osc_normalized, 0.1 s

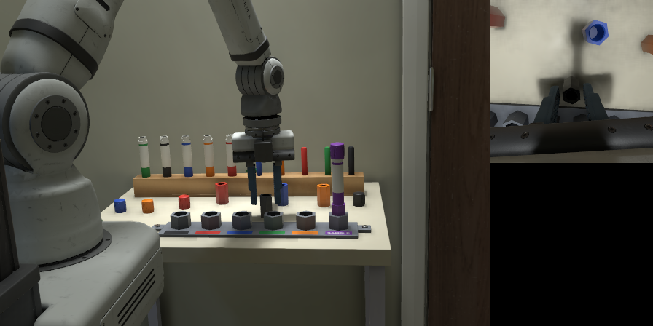R 466 -224 39, 0 0 -100, 14 -99 0, 32. Base. Camera -590 -374 353, 96 17 -23, 16 -99 -5

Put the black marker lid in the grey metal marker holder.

[0.000, 0.000, 0.000, 0.000, 0.000, 0.000, 0.70, 0.000, 0.000, 0.000]
